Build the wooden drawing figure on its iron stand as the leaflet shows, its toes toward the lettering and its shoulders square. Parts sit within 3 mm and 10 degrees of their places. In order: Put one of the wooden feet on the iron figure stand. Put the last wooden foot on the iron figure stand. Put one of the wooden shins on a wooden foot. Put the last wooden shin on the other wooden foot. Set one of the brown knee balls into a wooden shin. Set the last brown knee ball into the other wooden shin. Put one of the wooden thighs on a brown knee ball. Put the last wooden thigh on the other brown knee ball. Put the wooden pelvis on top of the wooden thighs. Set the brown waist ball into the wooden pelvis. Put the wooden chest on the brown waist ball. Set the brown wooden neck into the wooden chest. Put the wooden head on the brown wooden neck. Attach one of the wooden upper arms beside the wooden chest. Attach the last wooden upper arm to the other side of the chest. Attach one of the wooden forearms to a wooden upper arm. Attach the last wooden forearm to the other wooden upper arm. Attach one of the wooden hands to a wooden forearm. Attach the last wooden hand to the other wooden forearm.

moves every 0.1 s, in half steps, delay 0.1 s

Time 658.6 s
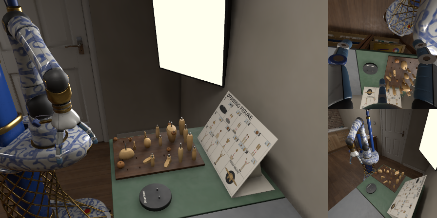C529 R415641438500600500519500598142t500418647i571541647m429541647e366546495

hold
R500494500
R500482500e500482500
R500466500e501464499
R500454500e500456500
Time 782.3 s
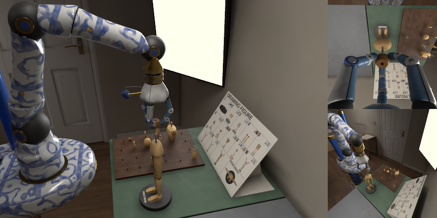C529 R491616436500600500530500596027t500479646i519511646m481511646e414530423

hold
hold
Ri490492495
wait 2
R500502500
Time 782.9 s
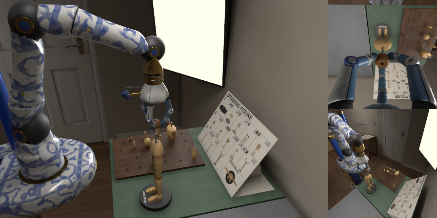C529 R491616436500600500530500596027t500479646i519511646m481510646e414530423

R500506500
R500508500
R500508500
R500510500
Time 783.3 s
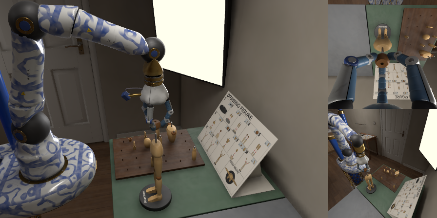C529 R491617436500600500530500596027t500479646i519510646m481510646e414530423

R500510500
R500510500
R500512500
R500512500
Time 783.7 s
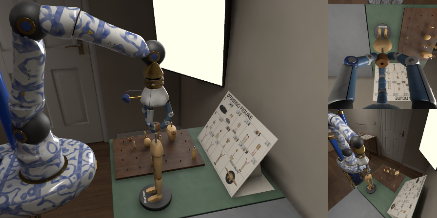C529 R491620436500600500530500596027t500479646i519510646m481510646e415531423

R500510500
R500508500
R500506500
R499506499
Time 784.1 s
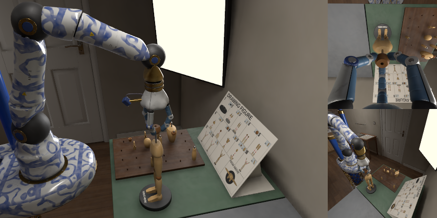C529 R491622436500600500530500596027t500479646i519510646m481510646e416531423

R499506499
R500506500
R500506500
R500508500
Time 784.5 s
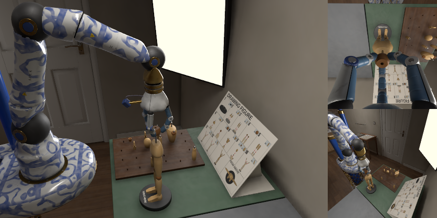C529 R491624436500600500530500596027t500479646i519510646m481510646e417531422

R500510500
R500510500
R500510500
R500510500
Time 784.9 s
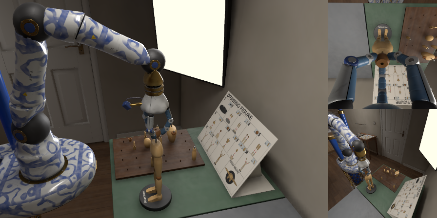C529 R491626436500600500530500596027t500479646i519510646m481510646e417531422

R500510500
R500510500
R499510499
R499510499
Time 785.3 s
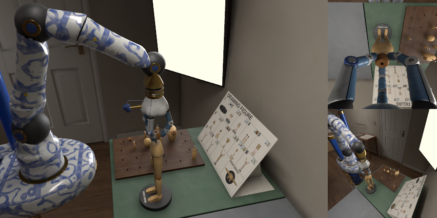C529 R491628436500600500530500596027t500479646i519510646m481510646e418532422

R500510500
R500510500
R500510500t500510496i491491495m510492495
R500508500
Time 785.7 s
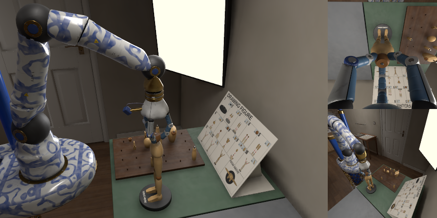C529 R491631436500600500530500596027t500479646i519510646m481510646e419532422

R500508500
R500508500
R500506500
R500504500
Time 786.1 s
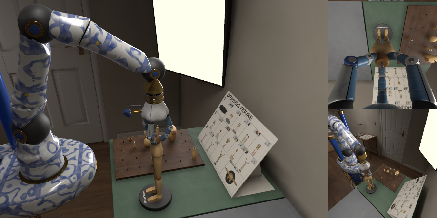C529 R491633436500600500530500596027t500479646i519510646m481510646e420532422

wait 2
Rt500505498i495496498m505496498
Rt500501500i499500500m501500500
Rt500499500i501500500m499500500
Rt500498500i501501500m498501500
Rt500498500i502501500m498501500
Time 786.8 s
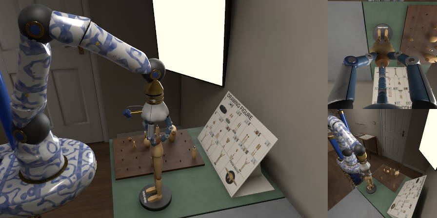C529 R491633436500600500530500596030t500477646i520511646m480511646e420532422

Rt500497500i502501500m498501500
Rt500491500i508505500m493504500
Rt500486500i512508500m488507500
Rt500482500i516510500m484510500
Rt500482500i517510500m483511500
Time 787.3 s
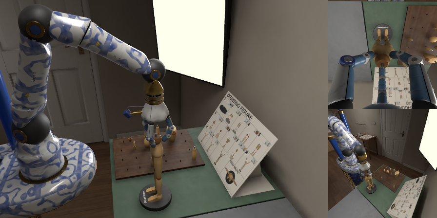C529 R491633436500600500530500596045t500468646i527515646m474514646e420532422

Rt500483500i515509500m484510500
Rt500489500
hold
hold
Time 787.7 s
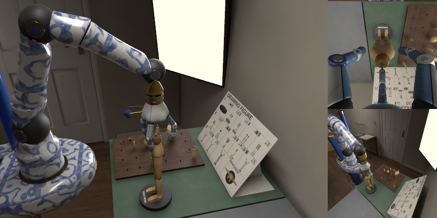C529 R491633436500600500530500596087t500448647i544525646m456526646e420532422

hold
hold
R500488500
R499466501
R498452514
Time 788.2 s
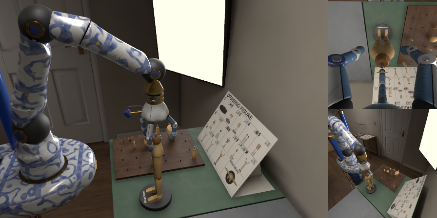C529 R491632436500600500530500596091t500446646i546526646m453527646e420532422

R497450533
R497462554
R496478572
R498498585
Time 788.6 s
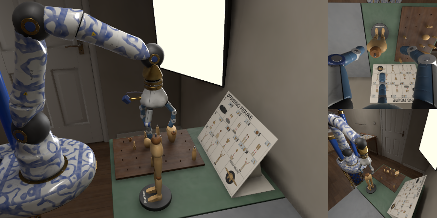C529 R491622443501600500530500595091t500446646i546526646m453527646e416531424

R505514592
R511528592
R515536593
R517542591501502499500
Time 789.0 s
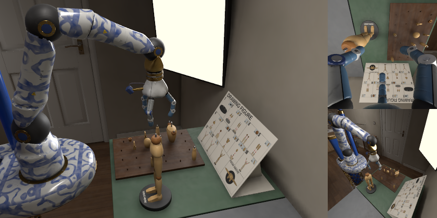C529 R491625463500600499530501595091t500446646i546527646m453527646e423533428

R518544590
R519546588
R521548587
R524550587
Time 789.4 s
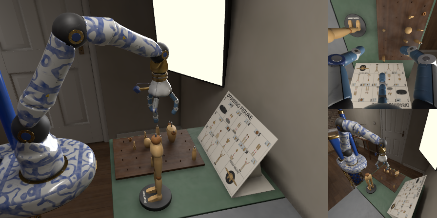C529 R495634484500600499531501595091t500446646i546527646m453527646e436541436

R525550585
R522550585e547556549
R521550584
R522552583
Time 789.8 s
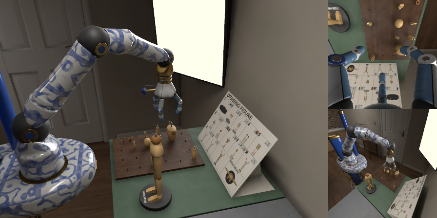C529 R500646503500600500531501595091t500446646i546527646m453527646e448553448

R522556583
R522558580
R520560573
R515558555
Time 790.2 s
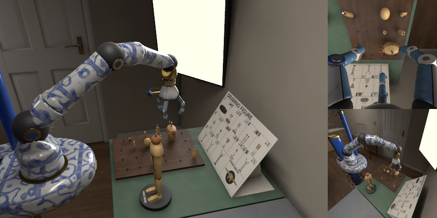C529 R504658522499600500531501595091t500446646i546527646m453527646e455569462

R510550528
R505534510
hold
hold
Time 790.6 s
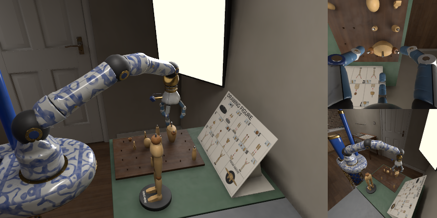C529 R506669530500600500531500595091t500446646i546527646m453527646e457581470

hold
R501500499
hold
R500500500
hold
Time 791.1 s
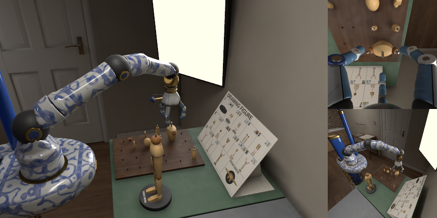C529 R506669530500600500531500595091t500446646i546527646m453527646e457580469

hold
R500514500t500505500i495497500m505497500
R500530500
R500540500t500505500
R500544500t500505500i496498500m505497500
